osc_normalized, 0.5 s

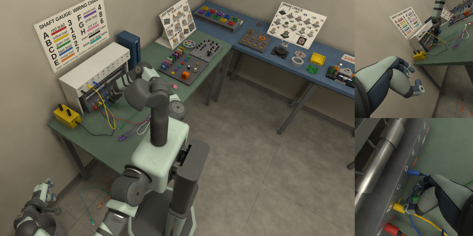R 620 -356 892, 71 36 -61, -14 -77 -62, 14, tips 14 21 91, 14 58 92, 6 37 63, -8 33 56. L 392 302 1100, 4 -41 -91, -67 67 -33, 14, tips 14 -21 90, 14 -58 92, 5 -37 62, -8 -34 56. Base. Camera -157 462 2106, 19 -59 -79, -91 -40 8

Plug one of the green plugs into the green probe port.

[-0.046, 0.010, -0.008, -0.004, -0.006, 0.023, 0.65, 0.000, 0.000, 0.000, 0.000, 0.000, 0.000, 0.000, 0.000, 0.000, 0.000, 0.000, 0.000, 0.000, 0.000, 0.000, 0.000, 0.000, 0.000, 0.67, 0.000, 0.000, 0.000, 0.000, 0.000, 0.000, 0.000, 0.000, 0.000, 0.000, 0.000, 0.000, 0.000, 0.000, 0.000]
